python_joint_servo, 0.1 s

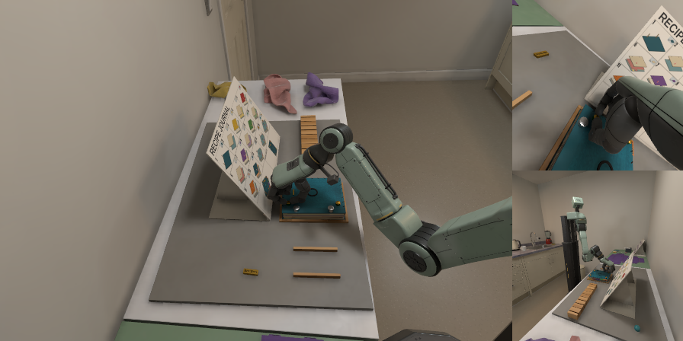R joints 45 22 103 28 -96 -38, 554 -321 50, 3 0 -100, 100 5 3, 1, tips 22 40 128, 25 67 131, 8 52 83, -13 50 73. Torso joints 606. Base. Camera 499 372 817, 15 -73 -67, -99 -12 -8
arm.servo_j([0.788, 0.388, 1.800, 0.485, -1.679, -0.658])
arm.gripper.move(0.001)
arm.move_thumb(0.022, 0.040, 0.128)
arm.move_index(0.025, 0.067, 0.131)
arm.move_middle(0.008, 0.052, 0.083)
arm.move_ring(-0.013, 0.050, 0.073)
torso.move(0.606)
base.move(0.000, 0.000, 0.000)

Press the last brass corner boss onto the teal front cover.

arm.servo_j([0.786, 0.379, 1.775, 0.482, -1.654, -0.671])
arm.gripper.move(0.000)
arm.move_thumb(0.026, 0.062, 0.118)
arm.move_index(0.029, 0.047, 0.118)
arm.move_middle(0.008, 0.052, 0.080)
arm.move_ring(-0.013, 0.050, 0.071)
